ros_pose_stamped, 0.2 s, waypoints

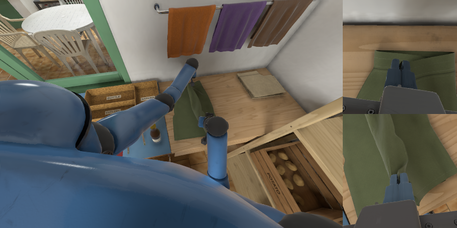R 438 -35 948, 52 14 -84, 25 -97 0, 3. L 781 172 882, 39 16 -91, 38 -92 0, 5. Base. Head 22 60. Camera 92 25 1537, 46 19 -87, 37 -93 0
right_pose: {position: {x: 0.4380, y: -0.0350, z: 0.9477}, orientation: {x: -0.952, y: -0.122, z: -0.278, w: 0.036}}
right_gripper: {position: 0.0032}
left_pose: {position: {x: 0.7813, y: 0.1715, z: 0.8816}, orientation: {x: -0.958, y: -0.189, z: -0.213, w: 0.042}}
left_gripper: {position: 0.0046}
base: {forward: 0.0000, left: 0.0000, turn_left: 0.000}
head: {pan: 0.383, tilt: 1.046}

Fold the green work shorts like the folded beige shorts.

right_pose: {position: {x: 0.4306, y: -0.0214, z: 0.9444}, orientation: {x: -0.947, y: -0.160, z: -0.276, w: 0.047}}
right_gripper: {position: 0.0021}
left_pose: {position: {x: 0.7823, y: 0.1751, z: 0.8803}, orientation: {x: -0.959, y: -0.189, z: -0.209, w: 0.042}}
left_gripper: {position: 0.0021}
head: {pan: 0.382, tilt: 1.044}
